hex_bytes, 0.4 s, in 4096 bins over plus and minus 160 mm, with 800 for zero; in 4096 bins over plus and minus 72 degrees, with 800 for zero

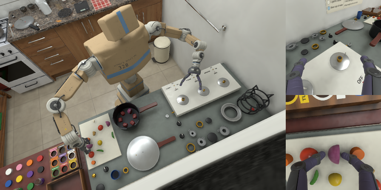R -513 1143 169, 0 100 0, -26 0 97, 37, tips 0 -27 146, 0 27 146. L 284 985 578, -25 53 -81, -96 0 30, 126, tips 0 75 146, 0 -74 147. Base. Camera 1970, -7 88 46, 100 8 0

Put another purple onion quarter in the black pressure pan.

800800800800800800D1880084F8008007C0800800800800800800800000800800800800800800800800800
